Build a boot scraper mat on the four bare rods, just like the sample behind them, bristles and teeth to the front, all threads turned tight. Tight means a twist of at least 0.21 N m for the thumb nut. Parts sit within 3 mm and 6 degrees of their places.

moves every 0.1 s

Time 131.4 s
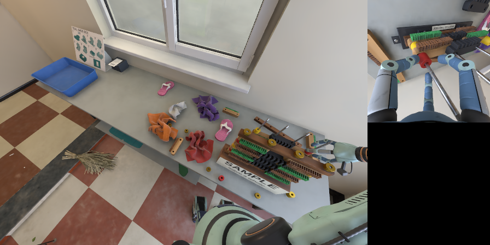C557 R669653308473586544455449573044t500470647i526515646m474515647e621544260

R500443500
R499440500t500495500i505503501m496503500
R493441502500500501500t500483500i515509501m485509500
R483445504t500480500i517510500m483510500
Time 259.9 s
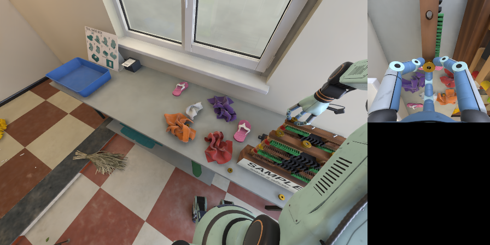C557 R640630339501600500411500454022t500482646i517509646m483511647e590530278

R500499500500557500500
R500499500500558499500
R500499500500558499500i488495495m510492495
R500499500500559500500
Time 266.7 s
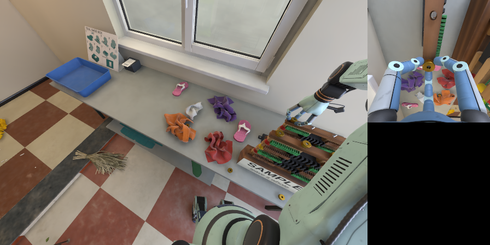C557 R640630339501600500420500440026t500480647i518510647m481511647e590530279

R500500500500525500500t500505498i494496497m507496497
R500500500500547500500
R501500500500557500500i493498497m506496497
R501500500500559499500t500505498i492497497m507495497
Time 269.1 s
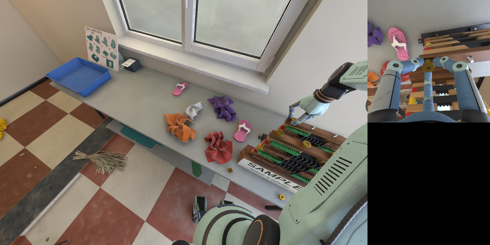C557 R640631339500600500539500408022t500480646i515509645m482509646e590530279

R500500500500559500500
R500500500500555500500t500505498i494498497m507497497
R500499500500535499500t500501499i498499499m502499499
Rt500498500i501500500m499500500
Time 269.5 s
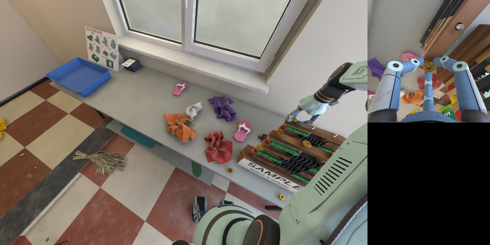C557 R640631339500600500457500410023t500481646i516509645m482510646e590530279

R500499500500502500500t500496500i502501500m497501500
hold
Ri501501500
Ri502502500
Rt500499501i503502501m499501501
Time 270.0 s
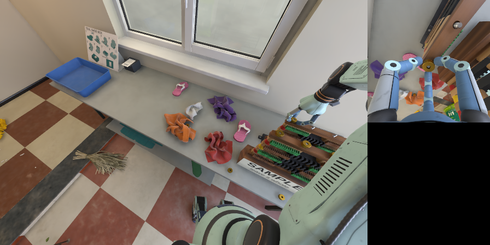C557 R640630339500600500455500411029t500477646i518510645m479511646e590530279

Rt500498501
Ri502501501m499502501
Rm500501500
R500500500500496500500
R500500500500475500500
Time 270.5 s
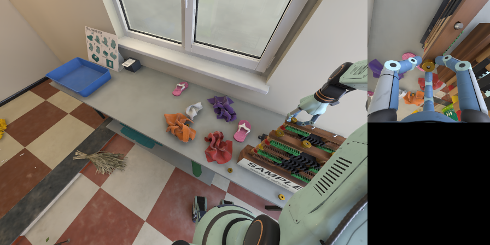C557 R640630339500600500462500407033t500475646i521512646m478512646e590530279

R500500500500453500500
R500500500500443501500
R500500500499441501500
R500501500500442500500
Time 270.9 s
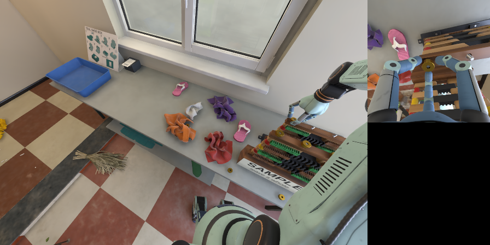C557 R640631339500600500544500410033t500475646i521512646m478512646e590531279

R500501500500442500500
R500500499500441501500
R500499500500441501500
R501500500500441500500
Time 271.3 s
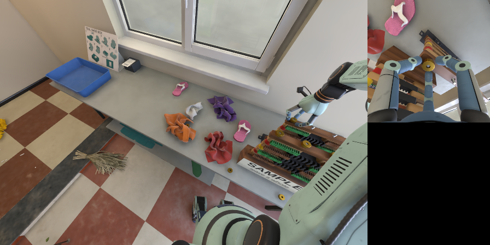C557 R640631339500600500598500479033t500475646i521512646m478512646e590530279

R500500500500441500500
R500500500500441501500
R500500500500442501500
R500500500500441501500
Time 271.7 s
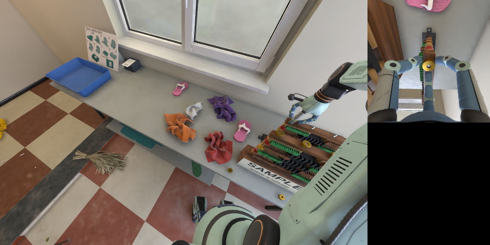C557 R640631339500600500578500563033t500475646i521512646m478512646e590530279

R500500500500442500500
R500500500500442500500
R500500500500441500500
R500500500500441500500
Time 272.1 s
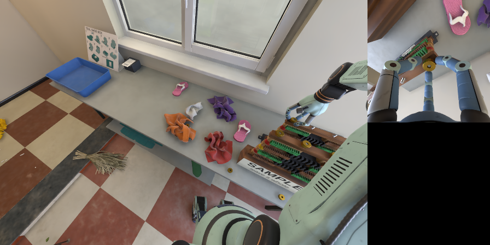C557 R640631339501600500499500600033t500475646i521512646m478512646e590530278

R500500500499441500500
R500500500499441501500
R500500500500442501500
R500500500500442500500
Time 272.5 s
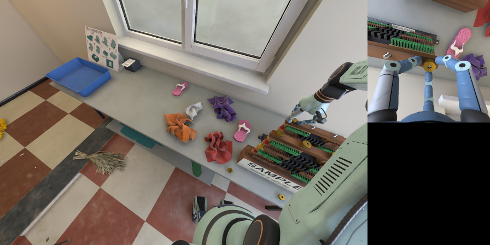C557 R640631339500600500422500562033t500475646i521512646m478512646e590530279

R500500500500441500500
R500500500500441501500
R500500500500442501500t500506500i496498500m505497500
R500500500500442500500t500510500m509495500
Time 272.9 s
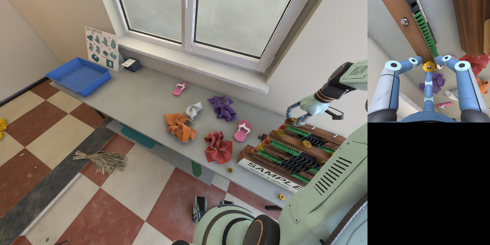C557 R640631339500600500402500478029t500478647i520512647m480511647e590531279

R500500500500445500500t500505500i496498500m504498500
R500500500500466500500t500502500i496497500m500501500
R500501499500487500500t500502499i499499499m504499498
Rt500506498i495497498m509496497
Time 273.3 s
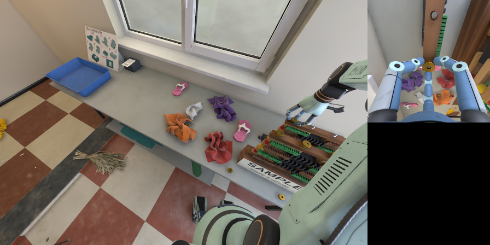C557 R640631339500600500420500440025t500481647i517510647m480510647e590530279

R500500500t500508496i493496496m512494495
R500500500500505500500t500510496i491495496m514493494
R500500499500525500500t500513494i487492493m517491491
R500500499500547500500i486492492m517490491
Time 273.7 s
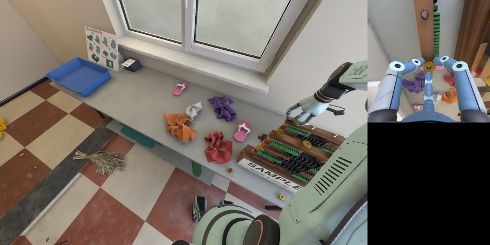C557 R640631339500600500407500463022t500482646i517509646m482510647e590530279

R500500499500557499500t500514494i485492492m518489490
R500499500500559499500t500515493i483491491m520488489
R500499500500559500500t500517492i481490489m522486487
R500500500500559500500t500517491i480489488m523486486
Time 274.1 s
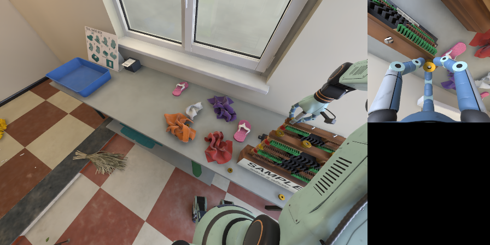C557 R640631339500600500412500548021t500483646i517509646m482509647e590530279

R500499500500559500500
R500499500500560499500i479489488
R500499501500560499500
R500499501500559500500
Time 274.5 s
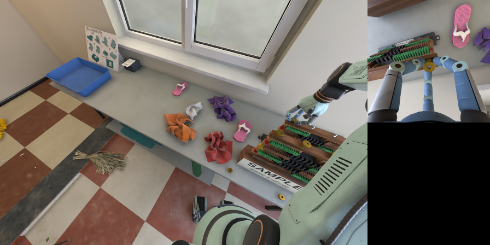C557 R640631339500600500484500599021t500482646i517509646m483508646e590530279

R501499501500559500500
R501499501500559499500
R501499501500559499500i477492487m521487487
R501499500501559499500
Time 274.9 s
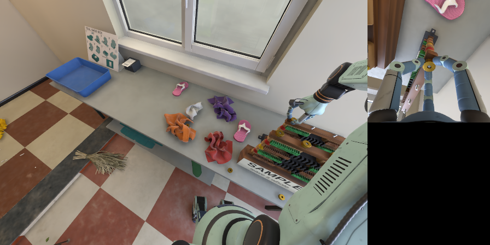C557 R640631339500600499558500581021t500482646i518508646m484508646e590531279

R501499500501559499500
R501499501500560500500
R502499501500559500500
R502499500500560499500t500518491i476496488m519483487
